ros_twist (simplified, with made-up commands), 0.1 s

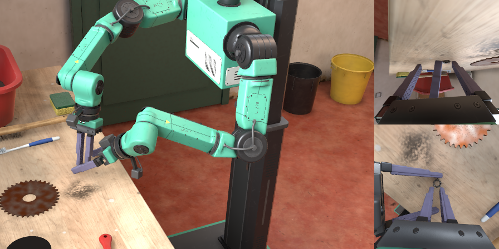R 530 94 893, 15 12 -98, 64 -77 0, 15. L 524 94 896, 51 -63 -59, 77 64 -2, 80. Camera 862 1395 1829, -38 -77 -52, -91 42 4

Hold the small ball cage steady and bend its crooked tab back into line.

right_twist: {linear: {x: 0.015, y: 0.008, z: 0.000}, angular: {x: 0.00, y: 0.00, z: 0.00}}
right_gripper: {position: 0.014}
left_twist: {linear: {x: -0.013, y: -0.013, z: -0.003}, angular: {x: 0.00, y: 0.00, z: 0.00}}
left_gripper: {position: 0.080}
